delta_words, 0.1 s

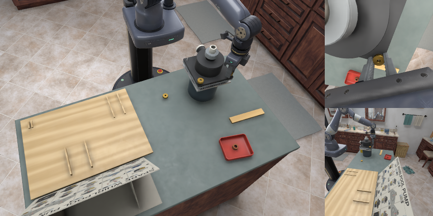R 311 747 680, 0 100 0, 60 0 80, 25. Base. Camera 1782, 3 83 55, 100 -3 0

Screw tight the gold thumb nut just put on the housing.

R down 2 away 1 tipaway 0 open 10 B500500500
